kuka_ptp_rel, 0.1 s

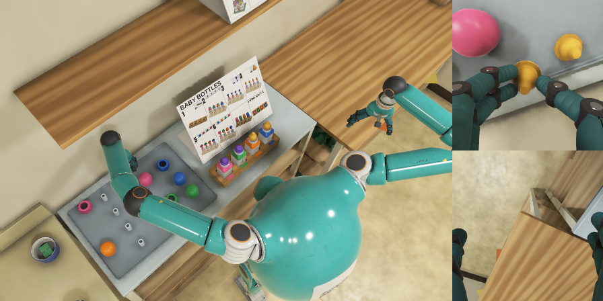R joints 85 146 -58 135 128 -96 -26, 151 -429 282, 0 0 -100, 75 66 0, 126, tips 0 -75 146, 12 74 147, -12 74 147. L joints 89 62 -93 54 -71 77 83, 573 417 66, -1 -1 -100, 25 97 -2, 18, tips 0 17 146, 12 -18 146, -12 -18 147. Torso joints 486. Base. Camera -221 445 1453, 41 -27 -87, -52 -85 2

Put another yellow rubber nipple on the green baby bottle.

L: PTP_REL {A1 1.47, A2 1.43, A3 0.17, A4 5.20, A5 -0.68, A6 0.21, A7 1.49}
L: GRIP(3.1)
